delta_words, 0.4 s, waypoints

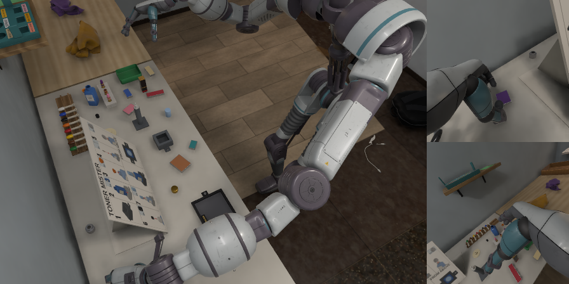R -291 845 1158, -28 64 -71, -90 8 43, 119, tips 21 -14 152, 30 130 154, 6 130 155. L -249 1126 290, -6 96 26, 97 0 23, 27, tips 24 -25 134, 25 -91 135, 8 -54 93. Base. Camera 1166, 1 81 59, 100 -1 0

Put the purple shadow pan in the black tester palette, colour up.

R right 0 L left 3 down 32 away 13 tipaway 0 open 1t501500500i500500500m500501499
